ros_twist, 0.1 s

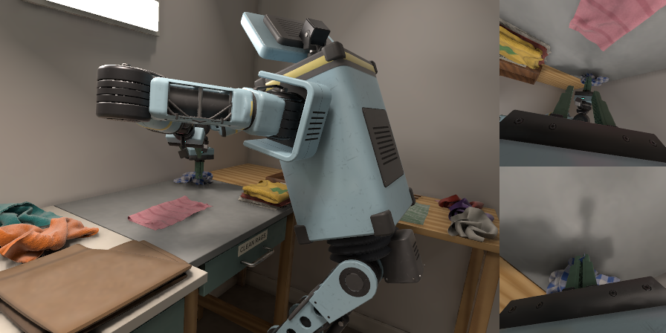R 607 -75 874, 1 0 -100, 36 93 0, 3. L 438 139 1014, 36 -67 -65, 88 47 0, 35. Base. Camera -324 909 1192, 55 -81 -19, -82 -57 7

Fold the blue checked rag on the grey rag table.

right_twist: {linear: {x: 0.005, y: -0.006, z: 0.113}, angular: {x: 0.00, y: 0.00, z: 0.00}}
right_gripper: {position: 0.003}
left_twist: {linear: {x: 0.000, y: 0.000, z: 0.000}, angular: {x: 0.00, y: 0.00, z: 0.00}}
left_gripper: {position: 0.035}
cmd_vel: {linear: {x: 0.000, y: 0.000}, angular: {z: 0.00}}
